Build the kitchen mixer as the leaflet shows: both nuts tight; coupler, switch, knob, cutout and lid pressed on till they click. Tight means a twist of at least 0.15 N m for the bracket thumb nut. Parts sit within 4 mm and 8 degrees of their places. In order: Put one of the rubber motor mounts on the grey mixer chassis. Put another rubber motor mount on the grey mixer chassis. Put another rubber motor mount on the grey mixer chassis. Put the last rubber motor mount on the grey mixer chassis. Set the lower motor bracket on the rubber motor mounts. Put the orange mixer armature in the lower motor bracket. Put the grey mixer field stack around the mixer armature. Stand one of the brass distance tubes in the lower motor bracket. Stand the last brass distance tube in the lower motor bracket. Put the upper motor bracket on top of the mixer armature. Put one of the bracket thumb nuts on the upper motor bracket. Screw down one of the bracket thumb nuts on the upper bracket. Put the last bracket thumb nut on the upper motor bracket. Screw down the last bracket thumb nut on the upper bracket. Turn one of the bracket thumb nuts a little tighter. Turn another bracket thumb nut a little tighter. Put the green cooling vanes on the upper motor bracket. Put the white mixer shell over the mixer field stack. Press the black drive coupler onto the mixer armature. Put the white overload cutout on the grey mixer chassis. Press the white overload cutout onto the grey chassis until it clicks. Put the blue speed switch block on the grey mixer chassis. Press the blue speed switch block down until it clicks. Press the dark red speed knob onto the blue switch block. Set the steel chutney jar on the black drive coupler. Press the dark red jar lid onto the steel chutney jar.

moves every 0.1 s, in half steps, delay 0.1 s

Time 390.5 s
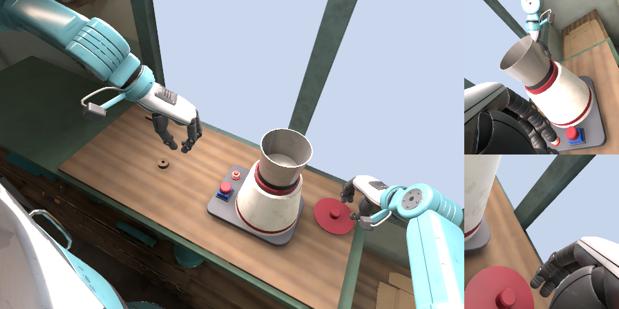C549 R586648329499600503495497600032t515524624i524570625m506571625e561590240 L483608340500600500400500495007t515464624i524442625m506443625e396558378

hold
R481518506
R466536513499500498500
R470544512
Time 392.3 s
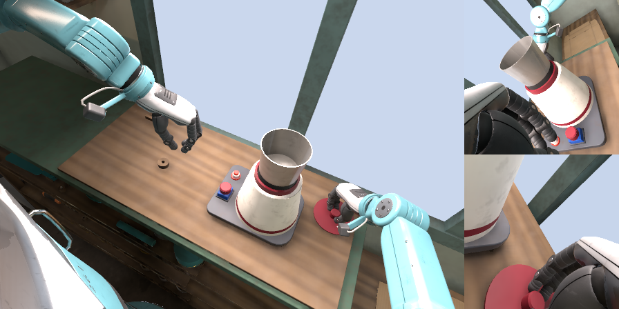C549 R581657331500600503495497600019t515529624i524562625m506563625e559594241 L483608340500600500400500495007t515464624i524442625m506443625e396558378

R500476500t502520493i499490497m499490496e506482494
R500448500i499490497m499490496e511472490
R500420500t502518494e514462485
R501396502t501516495i498491497m500491497e514454485
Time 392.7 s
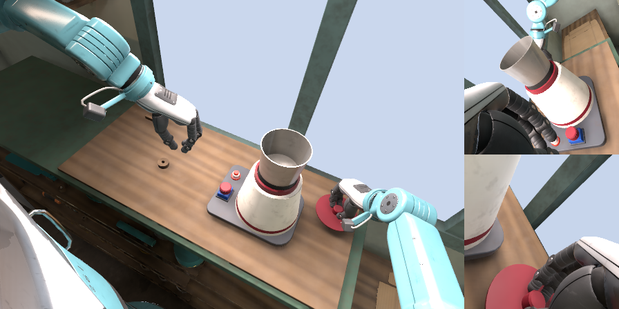C549 R581650331500600503495497600016t515531624i524562625m506562625e561590240 L483608340500600500400500495007t515464624i524442625m506443625e396558378

R501384502e513450487
R498378501t501515496i498492498m500492497e510452492
R498378501t501513496i499493498m500493497e508452497
R500380500t501513496e506446500
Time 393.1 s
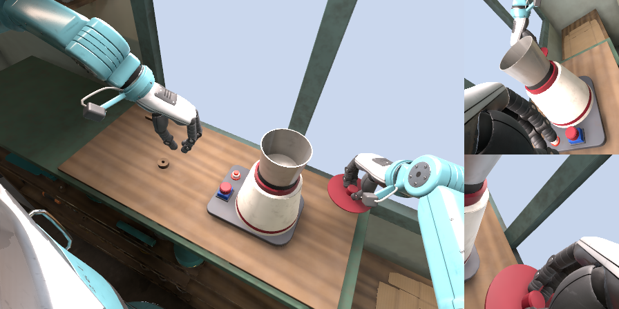C549 R581626331501600503495497600016t515531624i523562625m506562625e563581238 L483608340500600500400500495007t515464624i524442625m506443625e396558378

R500380500t501512497i499494498m500494498
R488382502t501511497
R468386504i499495498m500495498
R441406505t501510497
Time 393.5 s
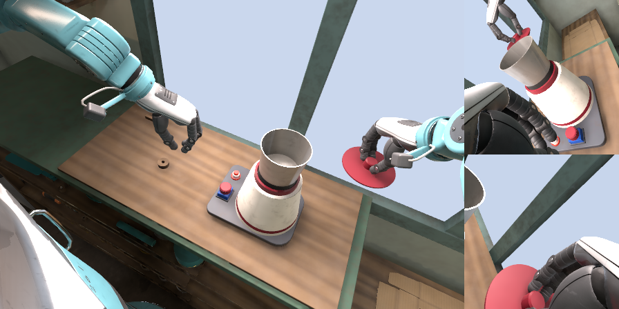C549 R579601332500600503495497600017t515530624i524561625m506562625e564570239 L484608340500600500400500495007t515464624i524442625m506443625e396558378

R412432508
R393460508i499495499
R383480509t501512497m500494498e497480505
R385496509t501513496i499494498
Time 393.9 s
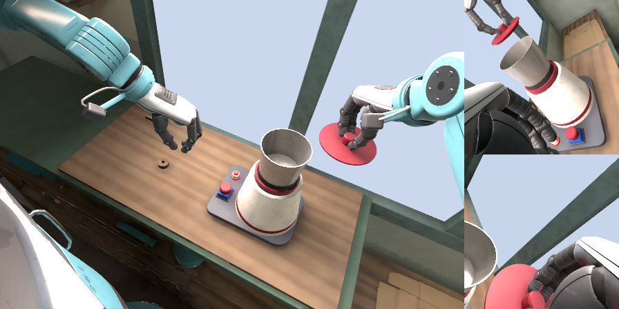C549 R561588333501600503495497600017t515530624i524562625m506562625e564564239 L483608340500600500400500495007t515464624i524442625m506443625e396558378

R389502509
R410514507
R435520507t501512497
R461520504
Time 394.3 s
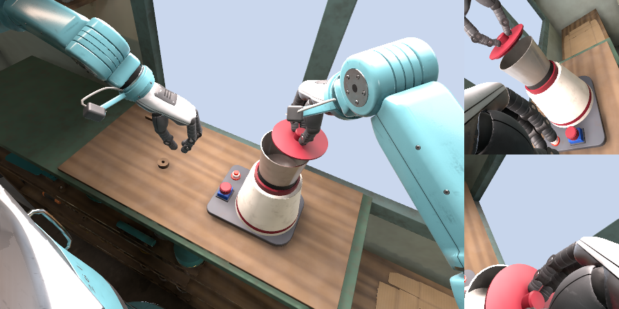C549 R538590335501600503495497600017t515530624i524562625m507562625e563562243 L483608340500600500400500495007t515464624i524442625m506443625e396558378

R484512501501498502500
hold
hold
hold
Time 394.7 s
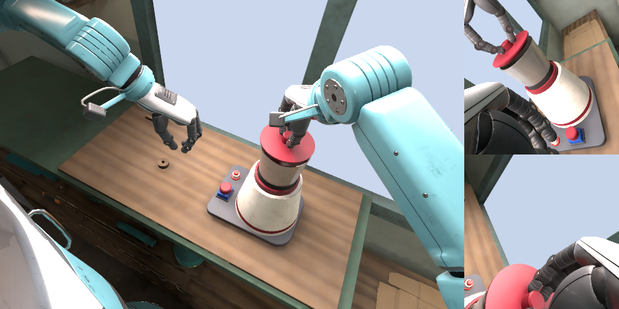C549 R536592335500600503494497600017t515530624i524561625m507562625e563563244 L484608340500600500400500495007t515464624i524442625m506443625e396558378

R502502499499500498500
R501506497501500496500
R499506498501500496500i499495499
R499506498
R500506500t501511497
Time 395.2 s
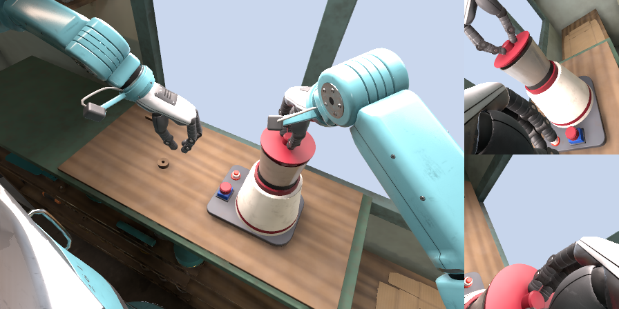C549 R537593335502600504494496600017t515530624i524562625m507562625e563563244 L483608340500600500400500495007t515464624i524442625m506443625e396558378

R500508500
hold
Rt501510497
Rm499495498
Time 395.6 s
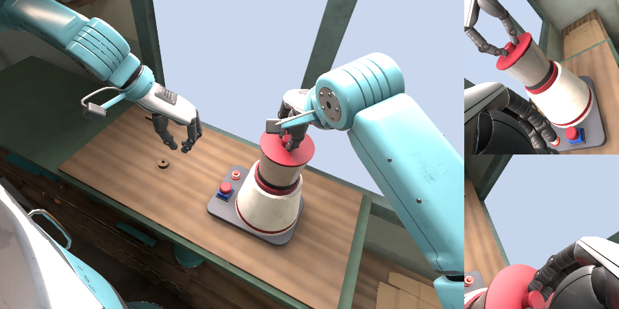C549 R536594335502600504494497600017t515530624i524562625m507562625e563564243 L483608340500600500400500495007t515464624i524442625m506443625e396558378

Rt501509498
hold
R500506500
R500516500t501510497
